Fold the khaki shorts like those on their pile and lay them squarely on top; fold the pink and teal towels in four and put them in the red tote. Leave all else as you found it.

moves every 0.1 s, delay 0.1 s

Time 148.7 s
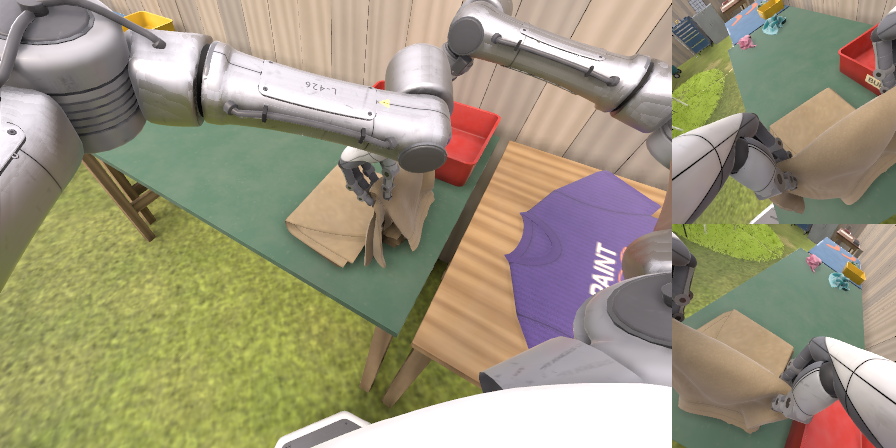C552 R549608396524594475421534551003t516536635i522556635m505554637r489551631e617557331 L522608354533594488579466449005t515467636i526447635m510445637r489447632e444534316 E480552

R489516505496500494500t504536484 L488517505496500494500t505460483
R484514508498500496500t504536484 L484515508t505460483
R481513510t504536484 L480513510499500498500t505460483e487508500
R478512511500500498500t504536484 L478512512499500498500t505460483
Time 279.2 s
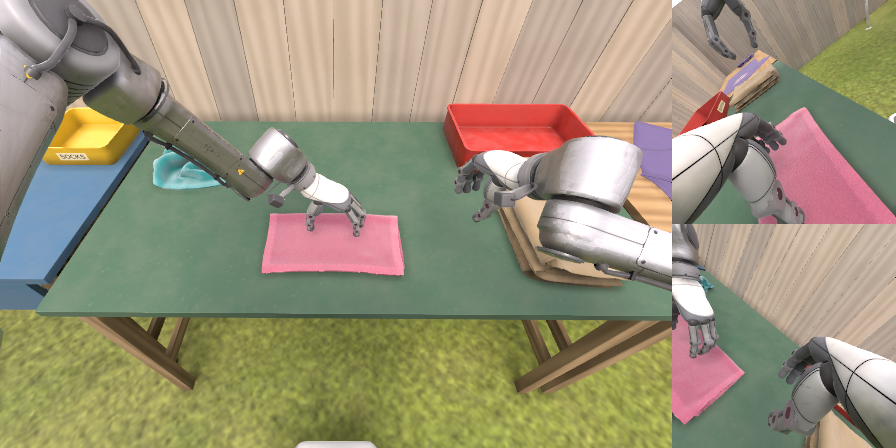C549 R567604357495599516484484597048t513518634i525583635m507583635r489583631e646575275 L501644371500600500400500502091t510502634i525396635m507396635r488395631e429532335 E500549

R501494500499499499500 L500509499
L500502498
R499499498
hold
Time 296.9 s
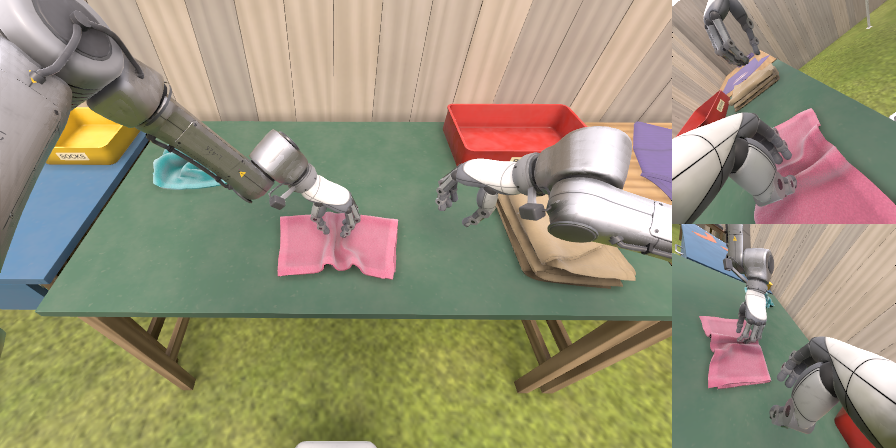C549 R561612356493599509436489576035t514525634i525577635m507576635r489577631e648569274 L502642371500600500400500502034t515474634i525424635m506423635r489423631e430530335 E500549

hold
R496500498500498500500 L502497500
R493502498500495500500 L505495501500501501500
R490505498500492500500 L509493502
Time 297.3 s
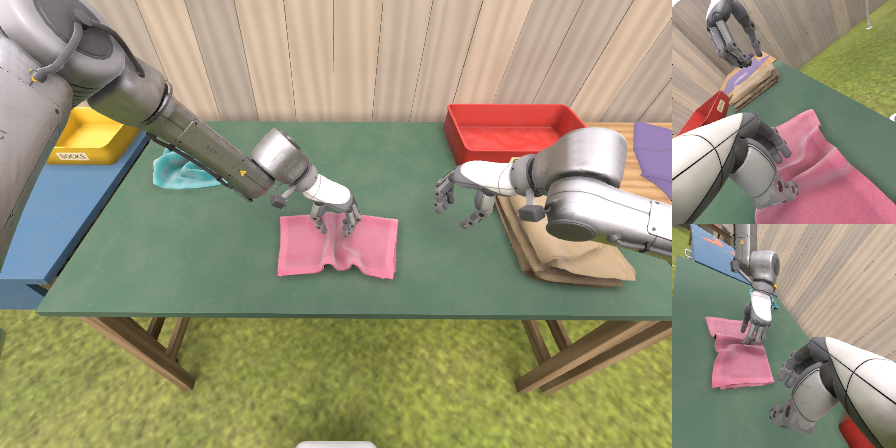C549 R560613355492599508433489574035t514525634i525577635m507576635r489577631e648569275 L503642371499600500400499502035t514475634i525424635m506423635r489423631e431529335 E500549

R487508497500490500500 L514492504501502502500
R483512496500488500500 L518493505501502502500
R481515496501486500500 L521494506500502502500
R479517497501485501500 L523495507500502502500
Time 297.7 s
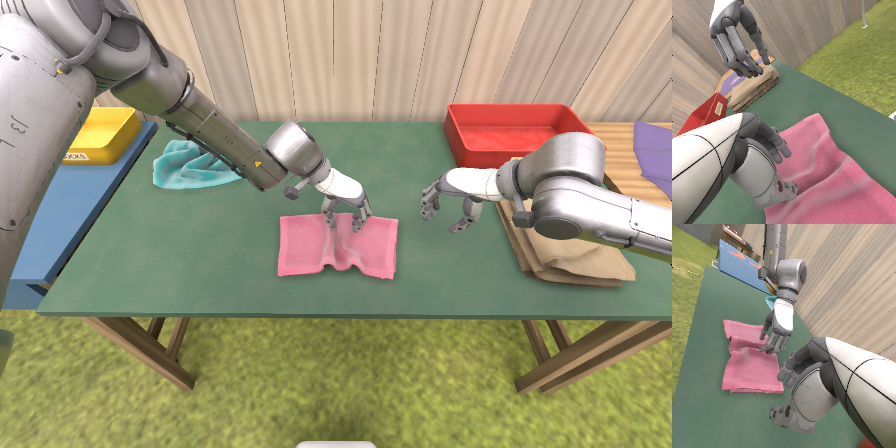C549 R552619354491599507420488559035t514525634i525577635m507576635r489577631e645572279 L511639374496600500400496505035t514475634i525424635m506423635r489423631e441527335 E500549

R479518497500485500500 L525496507500502502500
R479520498500485500500 L526497507501502503500e530508500
R479521498500485500500 L527498507501502503500e527513500
R478523498500486500500 L530500508500503502500e530520500
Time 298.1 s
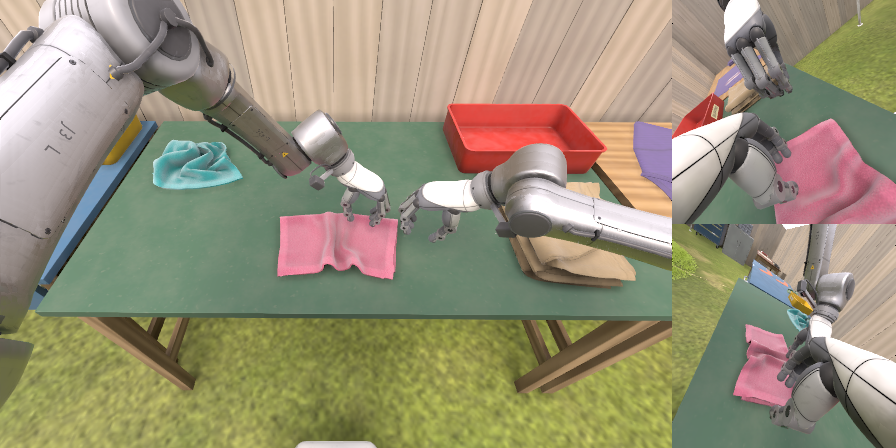C549 R545627354489599505410488542035t514525634i525577635m507576635r489577631e640576286 L521638377492600501401492508035t514475634i525424635m506423635r489423631e454529335 E500549

R476524498500486500500 L534503509500504502500e531528499
R476528498500485500500 L536508509501505502500e534536498
R478531499500486500500e488509512 L534512509501505502500e532544496
R485530499500490500500e483516512 L523516505e521543497
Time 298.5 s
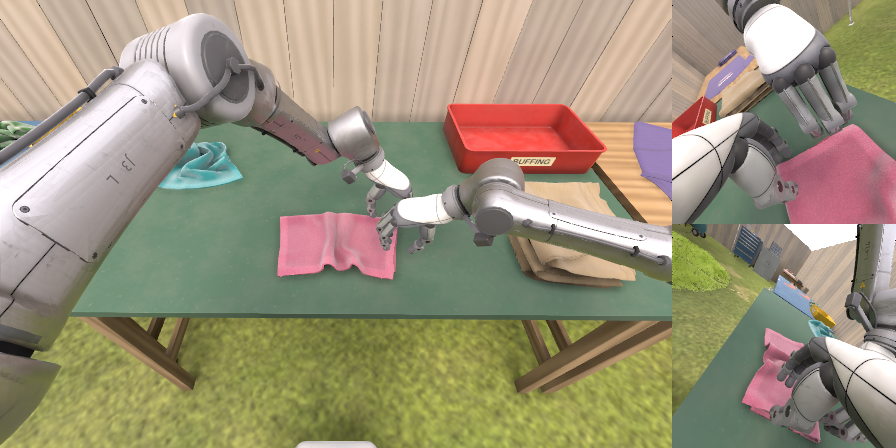C549 R535640353488599503403488522035t514525634i525577635m507576635r489577631e633582293 L536642381489599501402489515035t514475634i525424635m506423635r489423631e467542334 E500549

R492528499500493500500 L510519501501502501500e509539497
R497523498 L501519499e502533498
R499516499 L499516499e501529498
R499508499 L498509498
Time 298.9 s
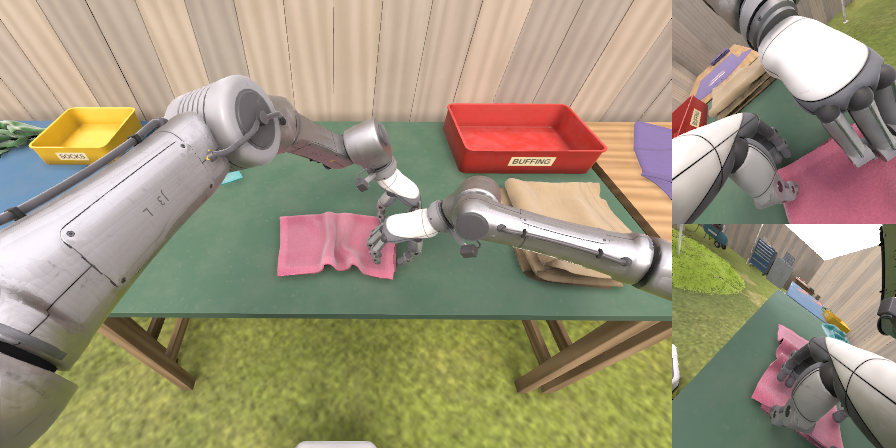C549 R534650353488599502402488516035t514525634i525577635m507576635r489577631e629587294 L539650382488599502402488517035t514475634i525424635m506423635r489423631e469554333 E500549

L498503498
hold
hold
R499500499 L499499499
L499500499
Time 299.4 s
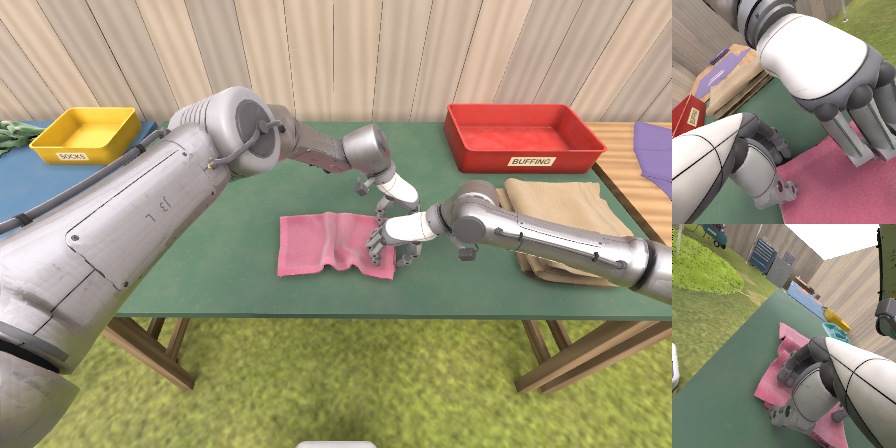C549 R533650354488599502402488516035t514525634i525577635m507576635r489577631e629588294 L539651382488599502402488517035t514475634i525424635m506423635r489423631e469555333 E500549

R499501499 L498501499
L498502498
R499500499 L498502498
R499500499 L498501498
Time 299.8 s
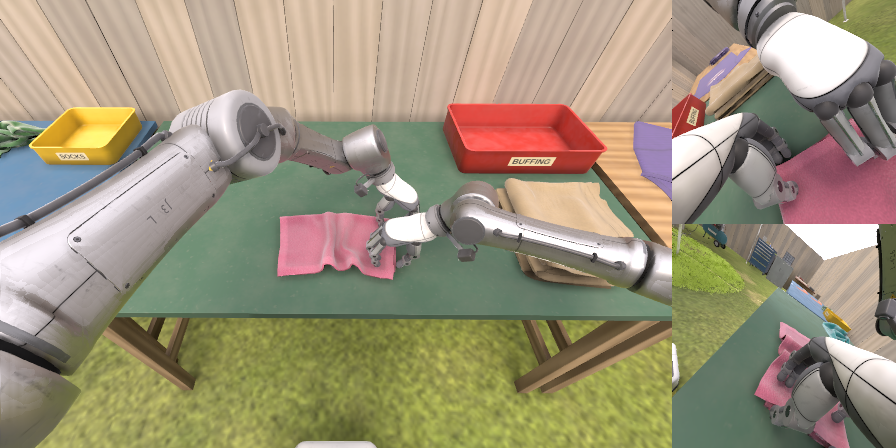C549 R533651354488599502402488516035t514525634i525577635m507576635r489577631e629588294 L539652382488599502402488517035t514475634i525424635m506423635r489423631e469556333 E500549

L498501498
R499501499 L499502498
L499502499
L498501499
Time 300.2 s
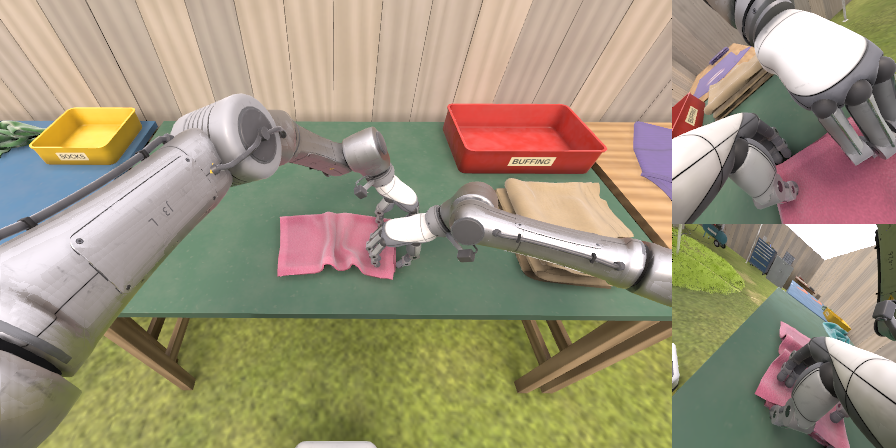C549 R533652354488599502402488516035t514525634i525577635m507576635r489577631e629588294 L539653382488599502402488517035t514475634i525424635m506423635r489423631e469557333 E500549

R499500499 L498501498
L498501498
R499500499
R499500499
L498502498
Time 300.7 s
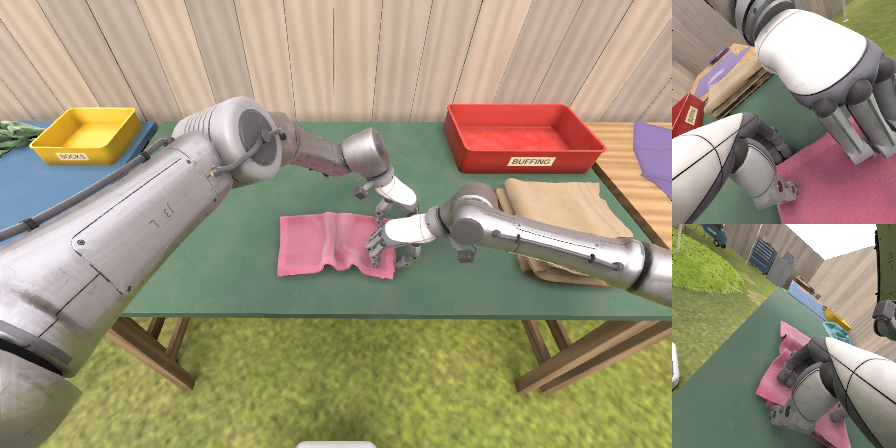C549 R533652354488599502402488516035t514525634i525577635m507576635r489577631e629589294 L539653382488599502402488517035t514475634i525424635m506423635r489423631e469558333 E500549

R499500499 Lt500501500
hold
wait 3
R499500499 Li501499501
R499501499
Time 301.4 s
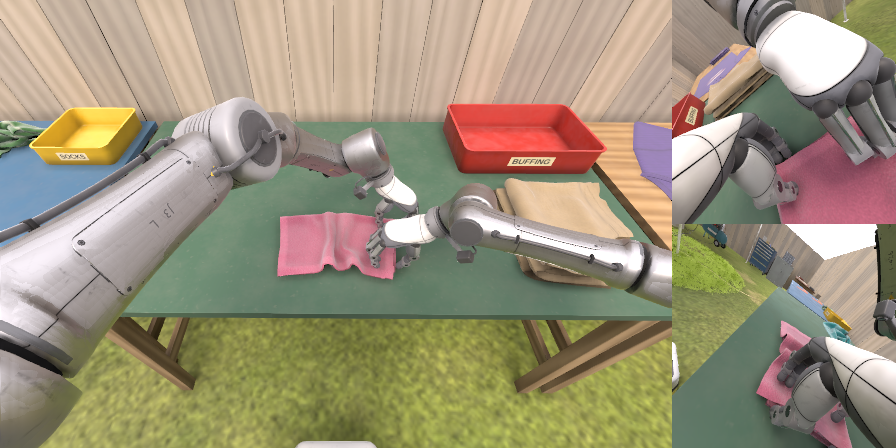C549 R533652354488599502402488516035t514525634i525577635m507576635r489577631e628589294 L539653382489599502402488517035t514475634i525424635m506423635r489423631e469558333 E500549

hold
R499500499
R498500499
R498501499
Li500498500
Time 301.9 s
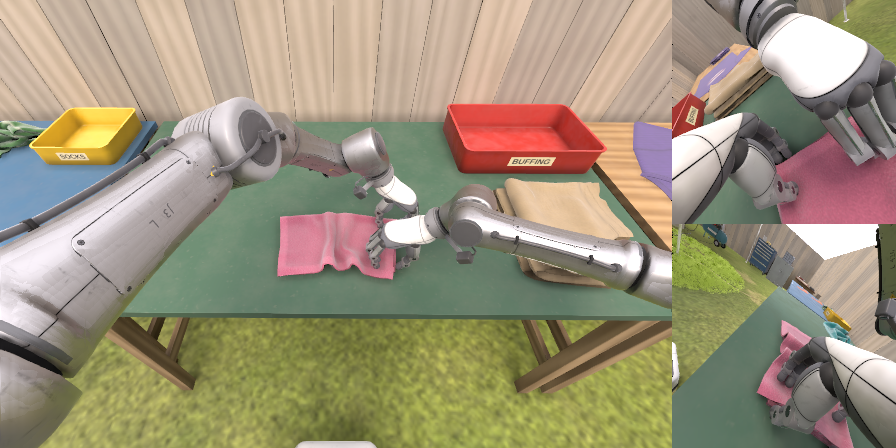C549 R533653354488599502402488516035t514525634i525577635m507576635r489577631e628589294 L539653382489599502402488516035t514475634i525424636m506423635r489423631e469558333 E500549

Rm500501500
R499501499
hold
Ri501500501
Rt500502500i500499500r500497500
Rt500507499i500497500m500498500r500495500 L498503498
Rt500508499i499496499r500495500 Lt500500501
